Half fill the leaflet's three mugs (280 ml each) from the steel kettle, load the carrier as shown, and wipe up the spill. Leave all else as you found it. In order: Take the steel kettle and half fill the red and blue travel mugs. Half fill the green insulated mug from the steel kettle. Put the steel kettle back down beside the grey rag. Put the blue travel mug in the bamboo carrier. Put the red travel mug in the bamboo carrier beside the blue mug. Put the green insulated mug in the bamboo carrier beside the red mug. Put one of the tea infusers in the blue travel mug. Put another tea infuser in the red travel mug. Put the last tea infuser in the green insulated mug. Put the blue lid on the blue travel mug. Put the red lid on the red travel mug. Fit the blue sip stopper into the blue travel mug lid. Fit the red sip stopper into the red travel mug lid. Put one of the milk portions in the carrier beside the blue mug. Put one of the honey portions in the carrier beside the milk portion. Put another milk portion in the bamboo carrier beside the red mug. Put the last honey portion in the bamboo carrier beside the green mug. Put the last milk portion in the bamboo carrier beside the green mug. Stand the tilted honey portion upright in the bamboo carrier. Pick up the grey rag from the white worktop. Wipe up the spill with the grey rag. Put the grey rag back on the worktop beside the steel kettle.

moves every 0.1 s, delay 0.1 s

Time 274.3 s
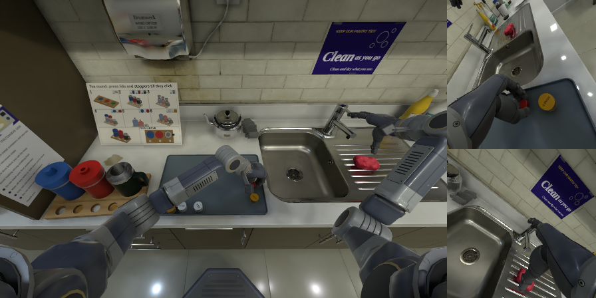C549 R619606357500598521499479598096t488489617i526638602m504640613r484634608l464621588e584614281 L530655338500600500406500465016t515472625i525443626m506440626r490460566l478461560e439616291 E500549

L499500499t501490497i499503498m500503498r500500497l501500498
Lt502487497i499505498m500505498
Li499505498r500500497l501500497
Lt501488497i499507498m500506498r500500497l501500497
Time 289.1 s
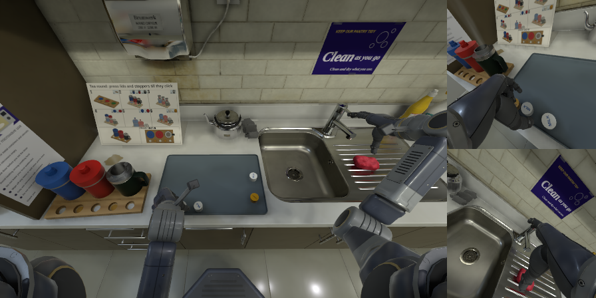C549 R619606358500598521499479598096t488489617i526638602m504640613r484634608l464621588e584614282 L458645315522594526577500436037t515490624i515420625m506457574r490460566l479461560e462624210 E500549

Lt500496500i500503500
Lt500498500
Lt500497500
Li500504500
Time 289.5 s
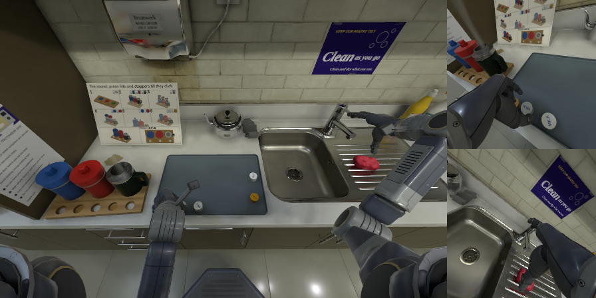C549 R619606358500598521499479598096t488489617i526638602m504640613r484634608l464621588e584614281 L458646315522594526577500436032t515486624i515422625m506457574r490460566l479461560e462624210 E500549

L499505499t500498500i500501500
L499514499t501490499i501510499m500500499r500500499l500500499
L499519498t500499500i500498500m500499500r500500501l500500499
L499519499r500500501l501500500e497498495
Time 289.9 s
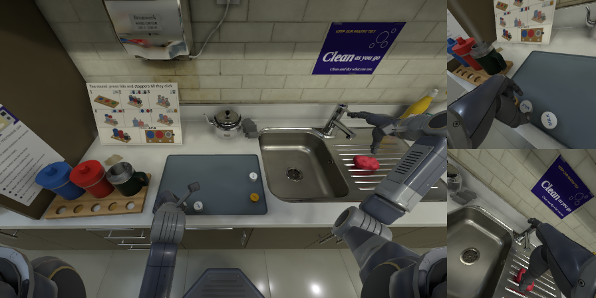C549 R619606358500598521499479598096t488489617i526638602m504640613r484634608l464621588e584614281 L458650315522594526577500436023t516480624i516428625m506457574r490460566l479461559e463624208 E500549

L499513499m500500501r500500501l500500501
L499505499
hold
hold
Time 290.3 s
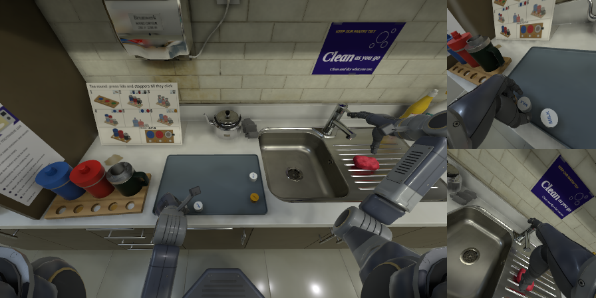C549 R619606358500598521499479598096t488489617i526638602m504640613r484634608l464621588e584614281 L458654315522594526577500436029t515483624i515423625m506457575r490460567l478461560e462623207 E500549

Lt500494500i500504500
hold
L499500499t500494500i500504500
Lt500495500i500504500
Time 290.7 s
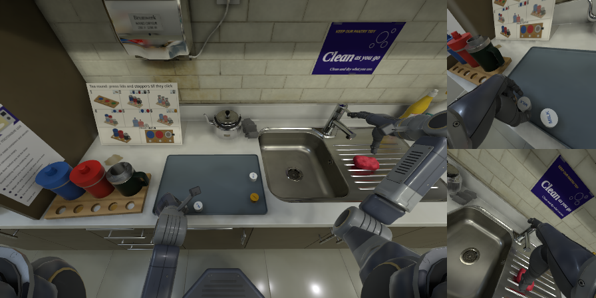C549 R619606358500598521499479598096t488489617i526638602m504640613r484634608l464621588e584614282 L458654315522594526577500436022t515478624i515426625m506457575r490460567l478461560e462623207 E500549

Lt500496500i500504500
Lt500496500
Lt500496500i500504500
Lt500499500i500501500
